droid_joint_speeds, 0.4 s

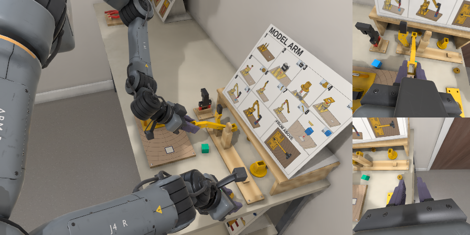R joints -46 71 1 118 -9 -23 -113, 376 -406 156, 63 12 -77, 19 -98 0, 32. L joints 48 2 -116 89 17 -87 98, 385 -101 115, 75 0 -67, 0 -100 -1, 22. Torso joints 562. Base. Camera 140 -680 793, 21 67 -71, 95 -30 1

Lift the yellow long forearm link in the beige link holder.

[0.00, 0.00, 0.00, 0.00, 0.00, 0.00, 0.00, 0.66, -0.11, -0.02, 0.16, -0.40, -0.07, 0.35, -0.08, 1.00, 0.000, 0.000, 0.000, 0.000]
